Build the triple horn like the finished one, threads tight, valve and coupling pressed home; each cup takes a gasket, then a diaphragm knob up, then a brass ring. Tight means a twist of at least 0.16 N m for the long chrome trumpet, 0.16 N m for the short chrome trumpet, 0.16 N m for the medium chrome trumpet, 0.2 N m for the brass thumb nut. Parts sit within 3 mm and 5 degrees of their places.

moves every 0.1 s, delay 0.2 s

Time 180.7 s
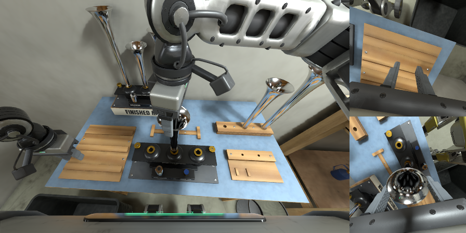C552 R497567298500600500475500403079e568523309 L407613288500600500400500497036e369536231 E500552

R501505500
hold
R499501500
hold
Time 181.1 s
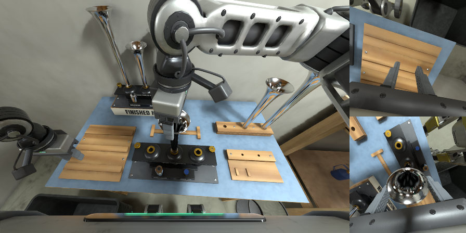C552 R498570298500600500475500403079e568524309 L407612288500600500400500497036e369536231 E500552

hold
R499501500500524500506
R499502500500547500500
R499502500500558500500e501489498
R499502500500559500500
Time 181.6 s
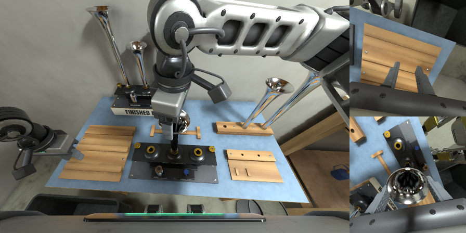C552 R498570298500600500463500407079e568524309 L407613288500600500400500497036e369536231 E500552

R500502500500560500500
R500502500500560500500
R500502500500559500500
R500502500500559500500
